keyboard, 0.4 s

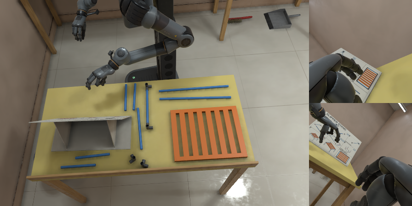R -537 1176 1175, -12 81 -57, -16 -58 -80, 31, tips 16 23 124, 26 71 125, 6 71 124, -13 40 67. L -396 1163 805, -43 82 -37, 62 57 53, 79, tips 17 1 124, 28 -94 125, 6 -95 125, -13 -40 67. Base. Camera 2051, -5 86 50, 100 6 0

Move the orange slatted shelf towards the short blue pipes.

R> s1 B 0 0 5.8
